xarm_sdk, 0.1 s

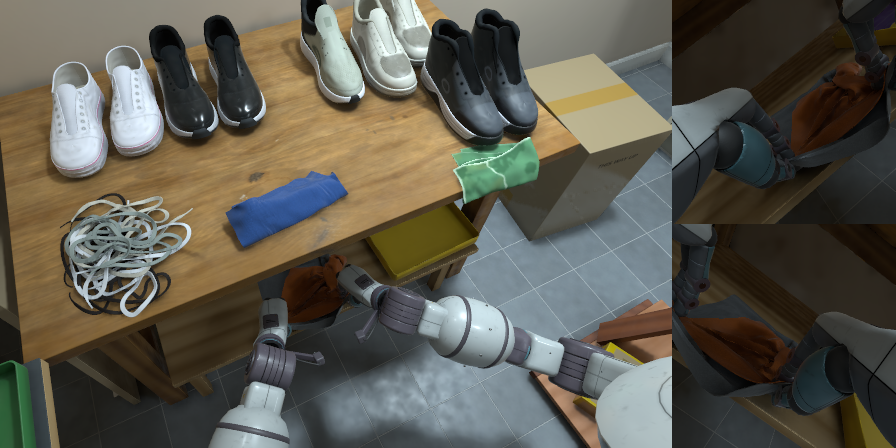R 783 82 405, 22 3 -97, 97 13 22, 0, tips 22 46 155, 31 64 155, 6 62 153. L 784 272 404, 22 -6 -97, -95 24 -22, 0, tips 22 -50 154, 30 -69 155, 6 -66 155. Base. Camera 342 345 1495, 50 -25 -83, -43 -90 1
right.set_servo_cartesian([783.5, 82.1, 404.9, 167.0, -0.2, 97.7])
right.set_gripper_position(0)
right.move_thumb(22.0, 45.9, 154.7)
right.move_index(30.8, 64.0, 155.4)
right.move_middle(5.8, 62.0, 153.2)
left.set_servo_cartesian([784.0, 272.4, 403.9, -167.0, -0.3, -104.2])
left.set_gripper_position(0)
left.move_thumb(21.8, -50.3, 154.0)
left.move_index(30.1, -69.5, 154.8)
left.move_middle(5.7, -65.8, 155.1)
base.move(0.0, 0.0, 0.0)

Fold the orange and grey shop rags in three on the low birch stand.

right.set_servo_cartesian([781.0, 82.9, 397.0, 172.1, -0.1, 97.7])
right.set_gripper_position(2)
right.move_thumb(23.7, 69.2, 146.7)
right.move_index(29.1, 48.8, 149.6)
right.move_middle(6.3, 59.4, 151.4)
left.set_servo_cartesian([782.2, 272.7, 396.1, -172.4, -0.1, -104.1])
left.move_thumb(23.5, -69.3, 147.2)
left.move_index(29.5, -57.0, 150.9)
left.move_middle(6.2, -59.9, 152.4)
